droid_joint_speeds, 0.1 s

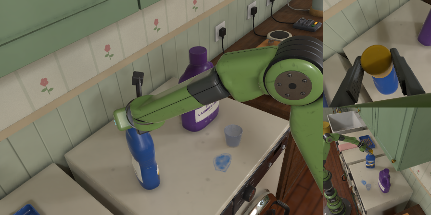R joints -60 23 103 -83 39 -91, 373 392 248, 76 24 -61, 31 -95 0, 48. Camera -235 292 735, 79 3 -61, -5 -99 -11

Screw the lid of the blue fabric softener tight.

[-0.03, -0.01, -0.03, -0.02, 0.08, -0.04, 0.68]
